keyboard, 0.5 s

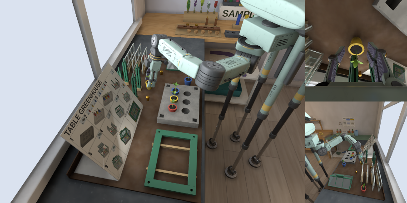R -37 687 893, -25 97 -8, 33 0 -95, 62. Base. Camera 750, -2 69 72, 100 2 0

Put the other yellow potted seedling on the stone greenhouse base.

> f1 s1 x40
